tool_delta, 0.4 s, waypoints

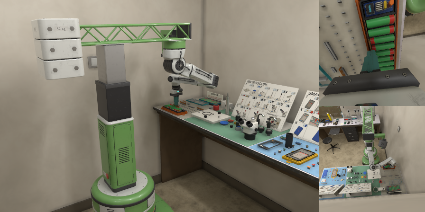R 122 617 2196, 0 100 0, -84 0 -54, 0. Base. Camera 671, -1 28 96, 100 3 0

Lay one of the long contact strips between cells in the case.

R500500507500500500512 B500500500
